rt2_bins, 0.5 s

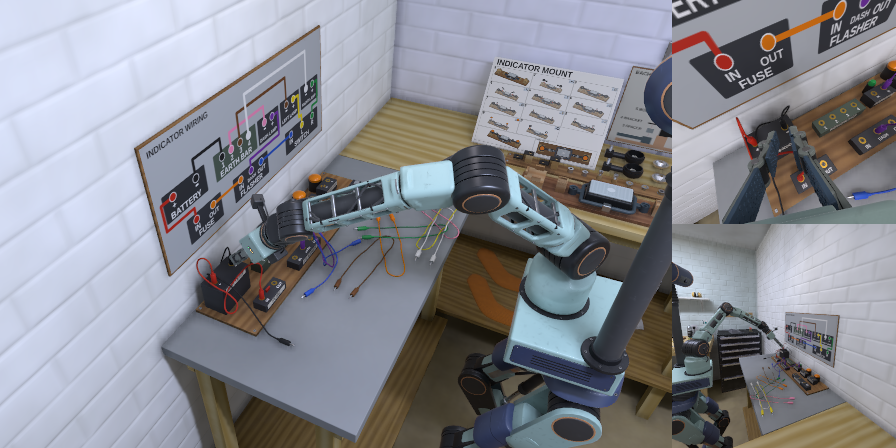R 717 194 152, 64 -23 -73, -32 -95 1, 20. Base. Camera 147 967 1009, 31 -71 -63, -92 -40 0

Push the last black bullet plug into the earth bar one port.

0 84 152 161 160 194 121 181 128 128 128
